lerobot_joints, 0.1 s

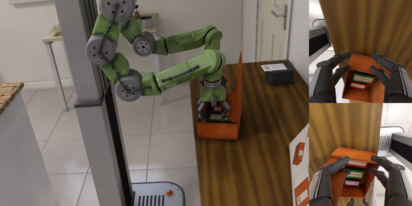R joints -2 -29 42 96 137 137 -46, 376 -152 118, 1 15 -99, -100 3 -1, 49, tips 18 -33 146, 18 33 146, -18 33 147, -18 -33 147. L joints -1 -29 52 76 150 123 -40, 403 134 84, -1 -22 -98, 100 -1 -1, 49, tips 19 33 147, 18 -32 147, -18 -35 146, -18 33 147. Torso joints 819. Base. Camera 277 -1321 849, -9 87 -49, 99 5 -11
{"right_j1.pos": -1.6, "right_j2.pos": -28.9, "right_j3.pos": 42.2, "right_j4.pos": 95.5, "right_j5.pos": 136.9, "right_j6.pos": 137.5, "right_j7.pos": -46.2, "right_grip.pos": 39, "right_thumb_x.pos": 18.2, "right_thumb_y.pos": -32.5, "right_thumb_z.pos": 146.5, "right_index_x.pos": 18.4, "right_index_y.pos": 32.8, "right_index_z.pos": 146.4, "right_middle_x.pos": -18.4, "right_middle_y.pos": 32.8, "right_middle_z.pos": 146.6, "right_ring_x.pos": -18.4, "right_ring_y.pos": -33.2, "right_ring_z.pos": 146.8, "left_j1.pos": -1.5, "left_j2.pos": -28.6, "left_j3.pos": 51.8, "left_j4.pos": 75.9, "left_j5.pos": 150.3, "left_j6.pos": 122.8, "left_j7.pos": -39.7, "left_grip.pos": 39, "left_thumb_x.pos": 18.7, "left_thumb_y.pos": 32.6, "left_thumb_z.pos": 146.7, "left_index_x.pos": 18.4, "left_index_y.pos": -32.5, "left_index_z.pos": 146.8, "left_middle_x.pos": -18.4, "left_middle_y.pos": -34.7, "left_middle_z.pos": 146.5, "left_ring_x.pos": -18.4, "left_ring_y.pos": 33.4, "left_ring_z.pos": 146.5, "t1.pos": 818.5, "forward.pos": 0.0, "left.pos": 0.0, "turn_left.pos": 0.0}

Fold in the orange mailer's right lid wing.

{"right_j1.pos": 0.2, "right_j2.pos": -22.9, "right_j3.pos": 37.8, "right_j4.pos": 90.7, "right_j5.pos": 143.2, "right_j6.pos": 133.1, "right_j7.pos": -45.2, "right_grip.pos": 39, "right_thumb_x.pos": 18.2, "right_thumb_y.pos": -32.7, "right_thumb_z.pos": 146.5, "right_index_x.pos": 18.4, "right_index_y.pos": 32.5, "right_index_z.pos": 146.4, "right_middle_x.pos": -18.4, "right_middle_y.pos": 33.0, "right_middle_z.pos": 146.7, "right_ring_x.pos": -18.4, "right_ring_y.pos": -33.4, "right_ring_z.pos": 146.8, "left_j1.pos": -2.0, "left_j2.pos": -28.8, "left_j3.pos": 50.8, "left_j4.pos": 76.2, "left_j5.pos": 150.6, "left_j6.pos": 121.0, "left_j7.pos": -38.5, "left_grip.pos": 39, "left_thumb_x.pos": 18.7, "left_thumb_y.pos": 32.6, "left_thumb_z.pos": 146.8, "left_index_x.pos": 18.4, "left_index_y.pos": -32.7, "left_index_z.pos": 147.0, "left_middle_x.pos": -18.4, "left_middle_y.pos": -44.4, "left_middle_z.pos": 149.5, "left_ring_x.pos": -18.4, "left_ring_y.pos": 33.9, "left_ring_z.pos": 147.0, "t1.pos": 817.9, "forward.pos": -0.1, "left.pos": -0.1, "turn_left.pos": 0.0}
